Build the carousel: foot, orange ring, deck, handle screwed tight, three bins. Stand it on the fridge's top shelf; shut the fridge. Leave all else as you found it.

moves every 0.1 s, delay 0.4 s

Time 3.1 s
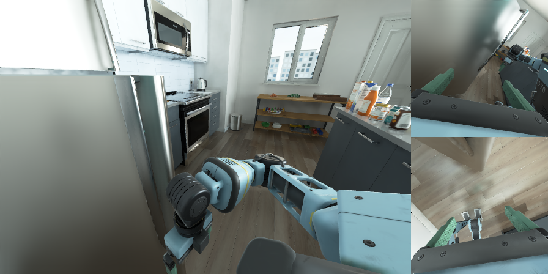C524 R493613302500600500565500576110e555574344 L387580217538519591590469469110e423605129 E450524

B499473517
B499472518
B499470519
B499468520
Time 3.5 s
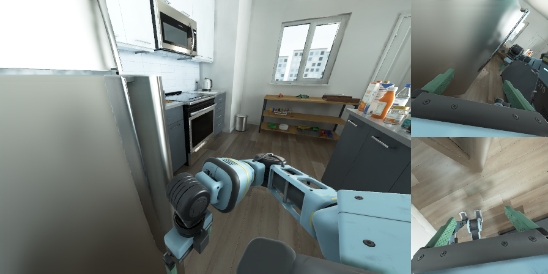C524 R493613302500600500565500576110e555574344 L387580217538519591590469469110e422606129 E450524

B499467521
B499466522
B499466523
B499464523
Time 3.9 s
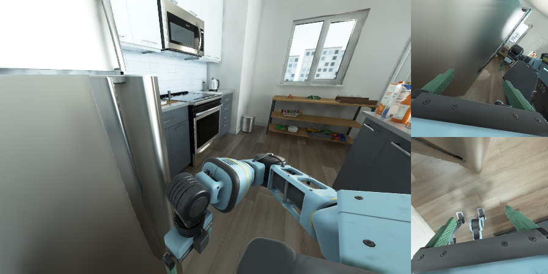C524 R493613302500600500565500576110e555574344 L387580217538519591590469469110e422606129 E450524

B499463523
B499462524
B499462525
B498461525
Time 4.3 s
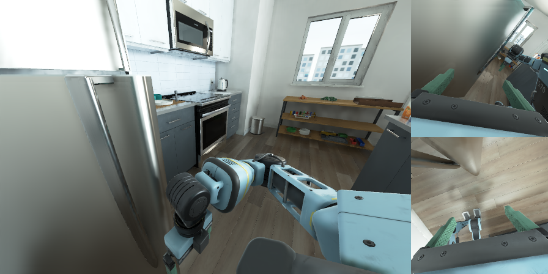C524 R493613302500600500565500576110e555574343 L387580217538519591590469469110e422606129 E450524

B498460525
B499460526
B499459526
B499459526
